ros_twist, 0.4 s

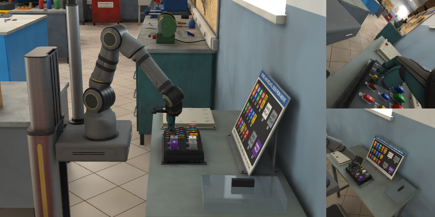R 350 -6 33, 1 6 -100, 8 100 6, 3, tips 13 31 104, 21 46 106, 6 47 105. Base. Camera 313 -1685 681, 0 95 -31, 100 0 1

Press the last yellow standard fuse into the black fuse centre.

twist: {linear: {x: 0.000, y: 0.036, z: 0.053}, angular: {x: -0.02, y: -0.01, z: 0.02}}
gripper: {position: 0.011}
thumb: {thumb_x: 0.000, thumb_y: -0.013, thumb_z: 0.000}
index: {index_x: 0.000, index_y: 0.012, index_z: 0.001}
middle: {middle_x: 0.000, middle_y: 0.009, middle_z: 0.001}
cmd_vel: {linear: {x: 0.000, y: 0.000}, angular: {z: 0.000}}
